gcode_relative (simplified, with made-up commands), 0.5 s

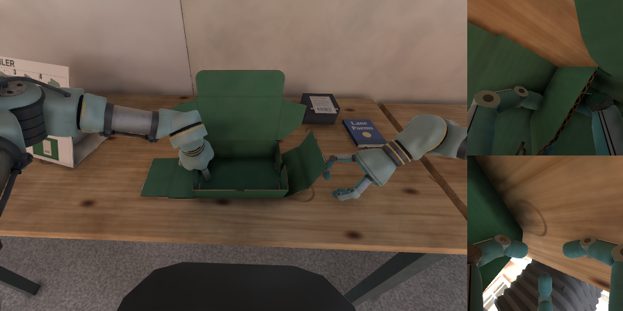R 468 -246 48, -10 69 -71, -81 -47 -35, 47, tips 0 -31 132, 27 16 132, -27 16 133. L 571 117 6, 37 -1 -93, 81 -48 33, 1, tips 0 7 131, 11 -5 132, -6 -3 130. Base. Head 2 45. Camera 104 1 523, 71 2 -70, 3 -100 0

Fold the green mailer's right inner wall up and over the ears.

T1 G91 G1 X-12.8 Y24.7 Z25.8 A1.2 B-1.0 C0.5 S71.6
T1 M100 (thumb) 0.0 -14.5 14.5
T1 M100 (index) 11.6 6.5 14.1
T1 M100 (middle) -11.2 6.0 13.9
T2 G91 G1 X0.0 Y0.0 Z0.0 A0.0 B0.0 C0.0 S0.4
